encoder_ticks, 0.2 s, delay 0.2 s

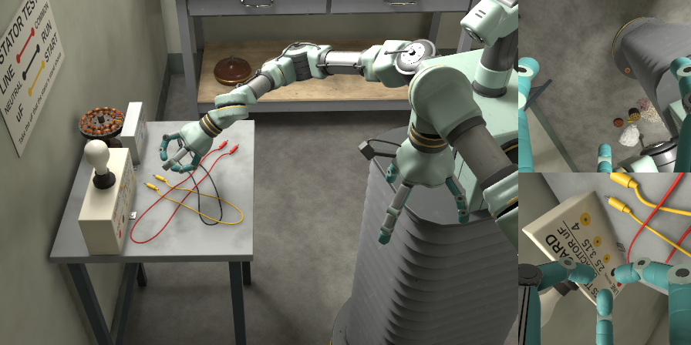R joints 55 55 -59 99 -163 64 95, 662 -355 112, 78 0 -62, -28 90 -35, 24, tips 0 -20 133, 17 10 133, -17 10 133. L joints 130 49 -80 118 -101 143 -66, 307 229 426, 0 0 -100, 0 -100 0, 142, tips 0 82 147, 71 -41 147, -71 -41 147. Torso joints 351. Base. Camera 737 810 1160, -20 -70 -69, -96 29 -2
2669,2677,1373,3173,197,2771,3132,24,0,-20,133,17,10,133,-17,10,133,3530,2610,1138,3392,897,3670,1293,142,0,82,147,71,-41,147,-71,-41,147,351,0,0,2048

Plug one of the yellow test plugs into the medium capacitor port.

2878,2564,1106,3001,205,2978,2888,24,0,-20,133,17,10,133,-17,10,133,3531,2610,1138,3391,897,3671,1292,142,0,82,147,71,-41,147,-71,-41,147,351,0,0,2048
